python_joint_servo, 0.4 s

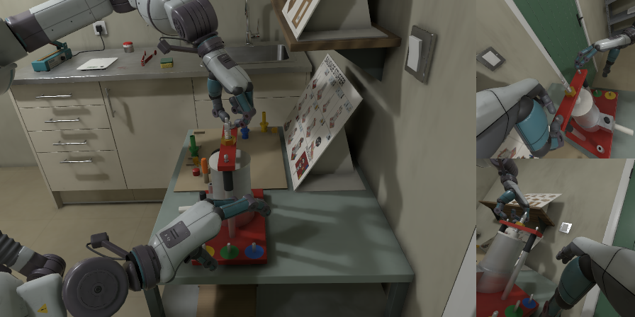R joints 85 67 -68 104 37 1 48, 823 -255 974, 54 51 -67, 63 28 72, 119, tips 21 -14 152, 30 130 154, 6 130 154. L joints 141 34 -109 95 92 -47 24, 815 17 1073, 1 0 -100, -77 63 0, 9, tips 24 -37 133, 26 -79 136, 9 -55 91. Torso joints 408. Base. Camera 875 -734 1419, -6 86 -51, 100 4 -6
right.servo_j([1.489, 1.173, -1.195, 1.808, 0.641, 0.026, 0.843])
right.gripper.move(0.119)
right.move_thumb(0.021, -0.014, 0.152)
right.move_index(0.030, 0.130, 0.154)
right.move_middle(0.006, 0.130, 0.154)
left.servo_j([2.452, 0.602, -1.904, 1.666, 1.599, -0.821, 0.422])
left.gripper.move(0.009)
left.move_thumb(0.024, -0.037, 0.133)
left.move_index(0.026, -0.079, 0.136)
left.move_middle(0.009, -0.055, 0.091)
torso.move(0.408)
base.move(0.000, 0.000, 0.000)

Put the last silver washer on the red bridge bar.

right.servo_j([1.488, 1.173, -1.193, 1.809, 0.641, 0.024, 0.842])
right.move_middle(0.006, 0.130, 0.155)
left.servo_j([2.458, 0.611, -1.886, 1.657, 1.627, -0.841, 0.386])
left.gripper.move(0.019)
left.move_thumb(0.024, -0.031, 0.133)
left.move_index(0.025, -0.085, 0.135)
left.move_middle(0.009, -0.054, 0.093)
